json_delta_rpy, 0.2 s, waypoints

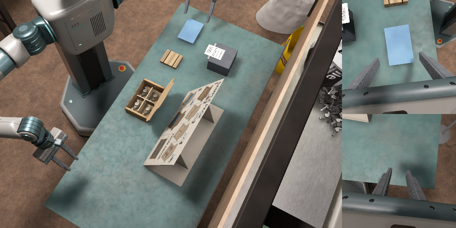R 553 -387 151, 35 14 -93, 38 -93 0, 40. L 248 525 78, 16 -35 -92, -91 -42 0, 113. Base. Camera 1122 -333 1539, -32 26 -91, 61 79 1

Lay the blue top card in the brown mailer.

{"right": {"position": {"x": -0.1, "y": 0.2, "z": 0.1}, "rotation": {"roll": 0.1, "pitch": 0.0, "yaw": 0.0}}, "left": {"position": {"x": -1.5, "y": -5.0, "z": -25.1}, "rotation": {"roll": 0.0, "pitch": 0.0, "yaw": 0.5}}, "base": {"forward": 0.1, "left": 0.0, "turn_left": 0.0}}
